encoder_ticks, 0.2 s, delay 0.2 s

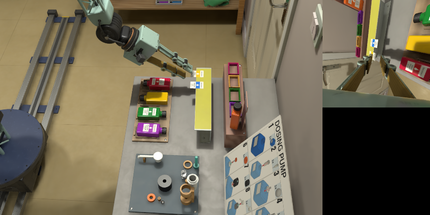R joints -2 56 109 2 -35 89, 1016 23 98, 77 0 -64, -64 0 -77, 32. Torso joints 166. Camera 1080 -990 1204, -10 60 -80, 99 8 -6
2029,2689,3290,2070,1644,3066,32,166

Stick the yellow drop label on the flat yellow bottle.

2029,2694,3273,2068,1655,3067,32,166
